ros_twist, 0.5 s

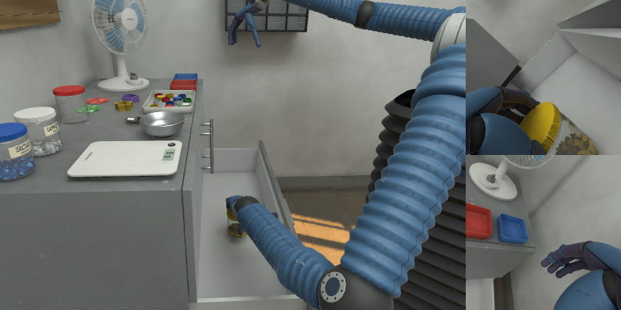R 823 4 675, 0 0 -100, 100 0 0, 116, tips 15 -27 139, 23 111 142, 6 111 142, -11 111 137. L 592 293 85, 28 -20 -94, -77 54 -34, 80, tips 14 5 145, 23 -90 142, 6 -90 143, -11 -84 138. Camera -31 1040 823, 59 -68 -43, -75 -66 1

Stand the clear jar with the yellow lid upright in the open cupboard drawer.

right_twist: {linear: {x: 0.000, y: 0.000, z: 0.000}, angular: {x: 0.00, y: 0.00, z: 0.00}}
right_gripper: {position: 0.116}
right_thumb: {thumb_x: 0.000, thumb_y: 0.000, thumb_z: 0.000}
right_index: {index_x: 0.000, index_y: 0.000, index_z: 0.000}
right_middle: {middle_x: 0.000, middle_y: 0.000, middle_z: 0.000}
right_ring: {ring_x: 0.000, ring_y: 0.000, ring_z: 0.000}
left_twist: {linear: {x: 0.000, y: 0.001, z: -0.036}, angular: {x: 0.00, y: 0.00, z: 0.00}}
left_gripper: {position: 0.064}
left_thumb: {thumb_x: 0.001, thumb_y: 0.002, thumb_z: -0.001}
left_index: {index_x: 0.000, index_y: 0.000, index_z: 0.000}
left_middle: {middle_x: 0.000, middle_y: 0.000, middle_z: 0.000}
left_ring: {ring_x: 0.000, ring_y: 0.000, ring_z: 0.000}
